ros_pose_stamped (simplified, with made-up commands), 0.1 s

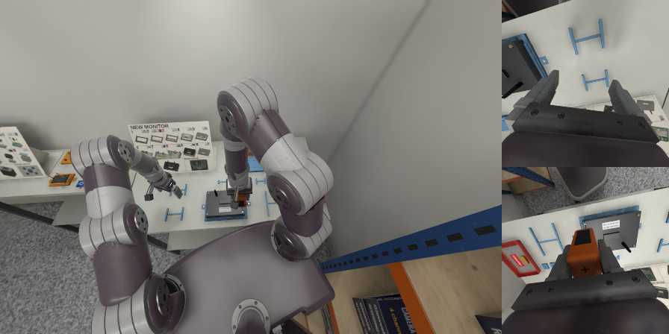R 307 -120 227, -1 -1 -100, 35 94 -1, 46. L 505 166 146, 0 0 -100, 70 72 0, 94. Base. Camera 6 -28 933, 50 -23 -84, -41 -91 0
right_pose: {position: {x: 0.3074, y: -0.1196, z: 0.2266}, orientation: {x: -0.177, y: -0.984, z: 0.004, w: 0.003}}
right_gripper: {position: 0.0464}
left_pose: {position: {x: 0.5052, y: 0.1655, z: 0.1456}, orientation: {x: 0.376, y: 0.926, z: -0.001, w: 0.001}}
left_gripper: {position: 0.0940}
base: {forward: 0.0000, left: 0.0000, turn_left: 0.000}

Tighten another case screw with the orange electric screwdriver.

right_pose: {position: {x: 0.3064, y: -0.1199, z: 0.2222}, orientation: {x: -0.181, y: -0.983, z: 0.003, w: 0.004}}
right_gripper: {position: 0.0361}
left_pose: {position: {x: 0.5051, y: 0.1653, z: 0.1457}, orientation: {x: 0.376, y: 0.926, z: -0.001, w: 0.001}}
base: {forward: -0.0002, left: 0.0000, turn_left: 0.000}
